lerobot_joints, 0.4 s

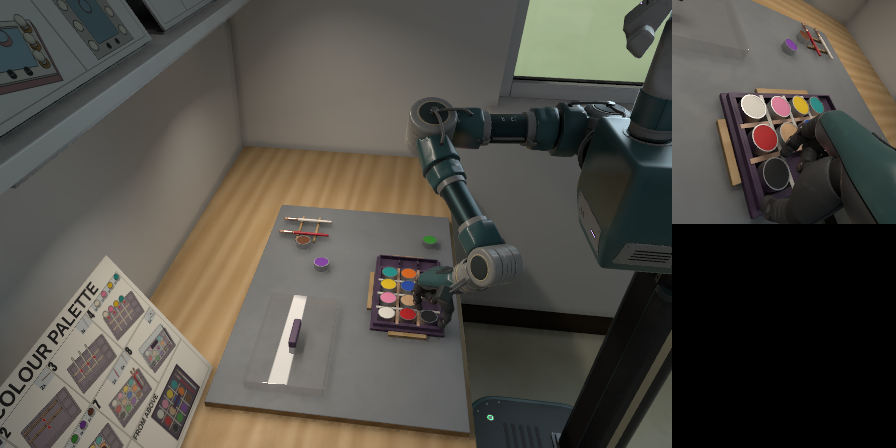R joints 91 -1 -115 115 -111 104 -17, 371 64 49, 1 -1 -100, 71 -71 2, 31, tips 15 15 124, 15 77 126, 6 44 73, -10 40 66, -22 39 59. Torso joints 631. Base. Camera 475 836 798, 10 -81 -57, -99 -13 1
{"j1.pos": 91.1, "j2.pos": -1.3, "j3.pos": -114.6, "j4.pos": 114.5, "j5.pos": -110.8, "j6.pos": 103.8, "j7.pos": -16.7, "grip.pos": 32, "thumb_x.pos": 15.1, "thumb_y.pos": 14.6, "thumb_z.pos": 124.1, "index_x.pos": 15.3, "index_y.pos": 76.5, "index_z.pos": 125.6, "middle_x.pos": 6.5, "middle_y.pos": 43.7, "middle_z.pos": 73.5, "ring_x.pos": -10.4, "ring_y.pos": 40.1, "ring_z.pos": 65.5, "little_x.pos": -21.7, "little_y.pos": 39.2, "little_z.pos": 58.6, "t1.pos": 631.0, "forward.pos": 0.0, "left.pos": 0.0, "turn_left.pos": 0.0}

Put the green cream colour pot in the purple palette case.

{"j1.pos": 92.7, "j2.pos": -0.2, "j3.pos": -112.7, "j4.pos": 115.9, "j5.pos": -108.6, "j6.pos": 105.1, "j7.pos": -16.4, "grip.pos": 29, "thumb_x.pos": 15.1, "thumb_y.pos": 16.8, "thumb_z.pos": 124.1, "index_x.pos": 15.4, "index_y.pos": 76.6, "index_z.pos": 125.6, "middle_x.pos": 6.5, "middle_y.pos": 43.8, "middle_z.pos": 73.7, "ring_x.pos": -10.5, "ring_y.pos": 40.0, "ring_z.pos": 65.8, "little_x.pos": -20.6, "little_y.pos": 39.0, "little_z.pos": 60.0, "t1.pos": 631.0, "forward.pos": 0.0, "left.pos": 0.1, "turn_left.pos": 0.0}
